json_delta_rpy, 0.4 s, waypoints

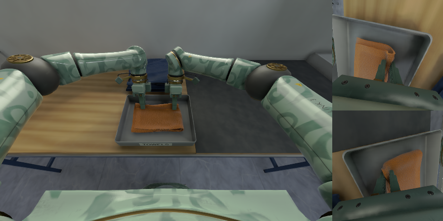R 489 -40 38, -38 1 -93, -93 0 38, 12. L 494 112 37, -38 -1 -93, 93 0 -38, 13. Base. Head 0 55. Camera 158 0 473, 57 0 -82, 0 -100 0

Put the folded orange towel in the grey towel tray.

{"right": {"position": {"x": 10.3, "y": 0.6, "z": 0.9}, "rotation": {"roll": 0.0, "pitch": 0.0, "yaw": 0.1}, "grip": 0.33}, "left": {"position": {"x": 8.4, "y": -0.3, "z": 0.9}, "rotation": {"roll": 0.0, "pitch": -0.1, "yaw": 0.0}, "grip": 0.33}, "head": {"pan": -0.4, "tilt": 0.0}}
